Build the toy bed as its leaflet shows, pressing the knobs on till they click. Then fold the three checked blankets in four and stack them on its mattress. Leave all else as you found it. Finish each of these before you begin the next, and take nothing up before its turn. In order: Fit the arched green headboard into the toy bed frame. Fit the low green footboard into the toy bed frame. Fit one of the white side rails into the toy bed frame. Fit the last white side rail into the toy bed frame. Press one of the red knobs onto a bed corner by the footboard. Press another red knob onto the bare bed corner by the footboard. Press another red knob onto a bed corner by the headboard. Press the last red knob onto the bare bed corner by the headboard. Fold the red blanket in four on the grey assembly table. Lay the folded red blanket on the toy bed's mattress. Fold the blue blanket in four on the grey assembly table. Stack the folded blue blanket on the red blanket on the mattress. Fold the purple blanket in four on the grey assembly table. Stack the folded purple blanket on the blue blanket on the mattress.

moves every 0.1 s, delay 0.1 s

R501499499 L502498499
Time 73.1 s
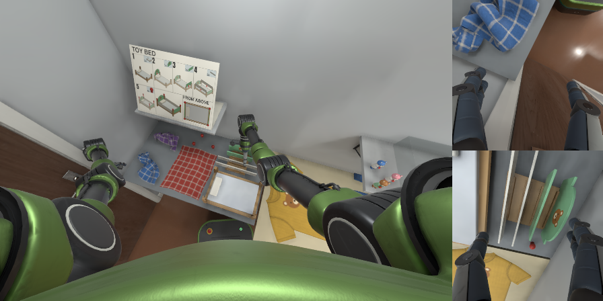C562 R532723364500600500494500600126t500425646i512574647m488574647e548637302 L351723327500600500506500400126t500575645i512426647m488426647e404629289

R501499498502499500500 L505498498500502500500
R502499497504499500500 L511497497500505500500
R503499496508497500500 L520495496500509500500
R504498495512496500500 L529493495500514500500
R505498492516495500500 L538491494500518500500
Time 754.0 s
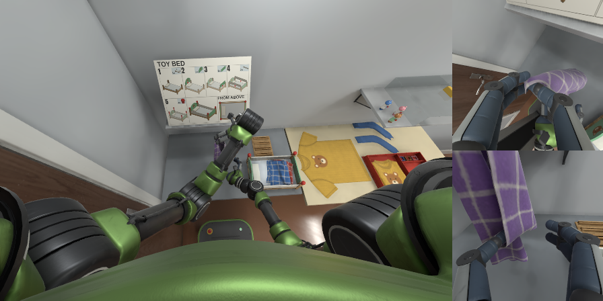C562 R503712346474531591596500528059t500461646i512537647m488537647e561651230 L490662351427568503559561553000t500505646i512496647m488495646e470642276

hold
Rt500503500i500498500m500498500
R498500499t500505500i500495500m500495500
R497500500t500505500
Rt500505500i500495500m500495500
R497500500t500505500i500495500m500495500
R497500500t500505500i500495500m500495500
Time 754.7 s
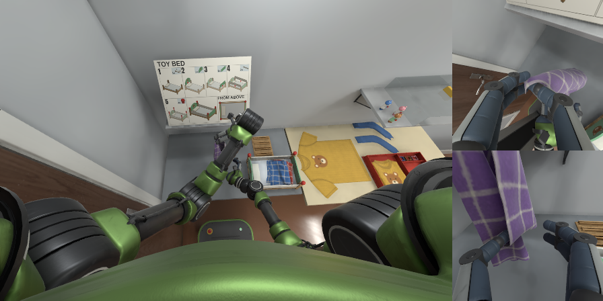C562 R502713346474531591596500528050t500466646i512533647m488533647e561651231 L490662351427568503559561553000t500505646i512496647m488495646e470642276

R496500499t500505500i500495500m500495500
R495500499t500505500i500495500m500495500
R495499498t500505500i500495500m500495500
R495499498t500505500i500495500m500495500
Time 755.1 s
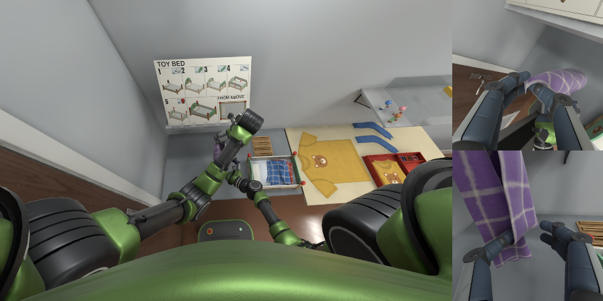C562 R502713346474531591596500528038t500472646i512527647m488527647e561651231 L490662351427568503559561553000t500505646i512496647m488495646e470642276

R495499498t500505500i500495500m500495500
R495499498t500505500i500495500m500495500
R495499498t500505500i500495500m500495500
R495500498t500505500i500495500m500495500
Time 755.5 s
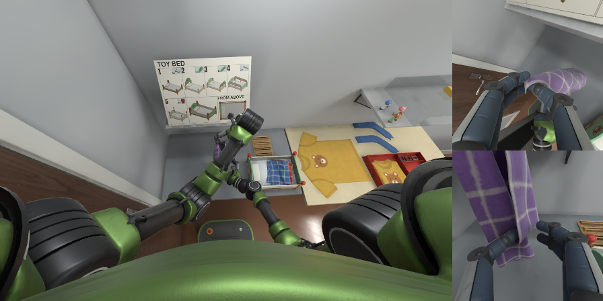C562 R500713346474531591596500528027t500478646i512522647m488522647e561651232 L490662351427568503559561553000t500505646i512496647m488495646e470642276

R495500498t500505500i500495500m500495500
R495500498t500505500i500495500m500495500
R495499497t500505500i500495500m500495500
R495499497t500505500i500495500m500495500
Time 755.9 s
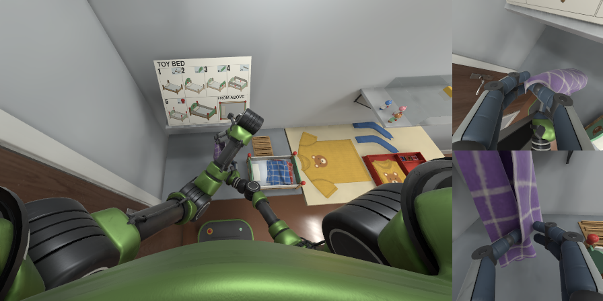C562 R499713346474531591596500528016t500483646i512516647m488516647e562651232 L490662351427568503559561553000t500505646i512496647m488495646e470642276

R495499497t500505500i500495500m500495500
R495499498t500505500i500495500m500495500
R496499498t500505500i500495500m500495500
R496500499t500505500i500495500m500495500
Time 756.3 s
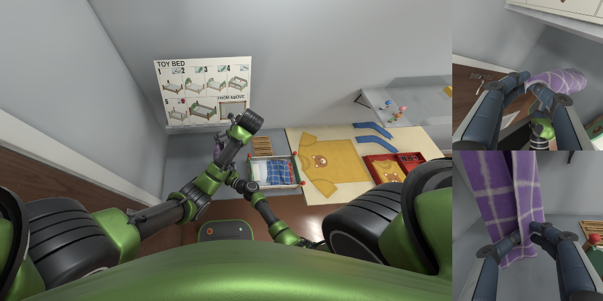C562 R498713345474531591596500528004t500489646i512511647m488511647e562651232 L490662351427568503559561553000t500505646i512496647m488495646e470642276

Rt500505500i500495500m500495500
R498500499t500505500i500494500m500494500
Rt500506499i500494499m500494499
Rt500503499i500497499m500497499
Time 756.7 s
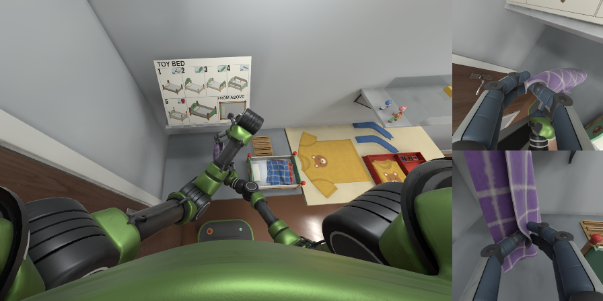C562 R497713345474531591596500528000t500493646i512506648m488507648e562651233 L490662351427568503559561553000t500505646i512496647m488495646e470642276

Rt500510495i500492496m500492496
Rt500516492i500487494m500487494
Rt500519490i500485493m500484493
Rm500485493
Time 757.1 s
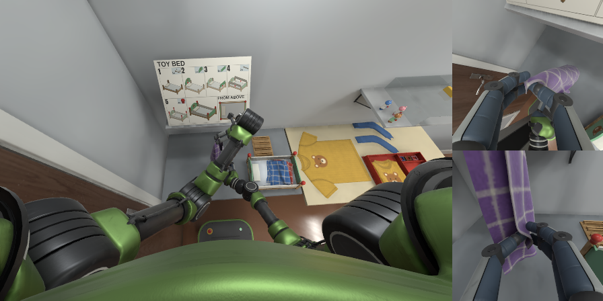C562 R497713345474531591596500528000t500494646i512505647m488506647e562651233 L490662351427568503559561553000t500505646i512496647m488495646e470642276

hold
hold
hold
hold
